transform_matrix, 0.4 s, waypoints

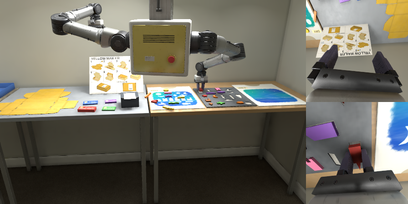R 550 -230 36, 1 0 -100, -26 97 0, 25. L 366 515 446, 0 0 -100, 0 100 0, 94. Base. Camera -1267 -189 613, 92 17 -36, 18 -98 -1
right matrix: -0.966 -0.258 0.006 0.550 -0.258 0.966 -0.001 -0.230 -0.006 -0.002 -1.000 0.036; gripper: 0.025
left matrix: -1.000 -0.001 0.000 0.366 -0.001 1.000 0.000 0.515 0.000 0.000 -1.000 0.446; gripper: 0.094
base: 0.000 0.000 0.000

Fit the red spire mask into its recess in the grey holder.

right matrix: -0.966 -0.259 0.005 0.550 -0.259 0.966 -0.001 -0.230 -0.005 -0.002 -1.000 0.024; gripper: 0.019
left matrix: -1.000 -0.001 0.000 0.366 -0.001 1.000 0.000 0.515 0.000 0.000 -1.000 0.447
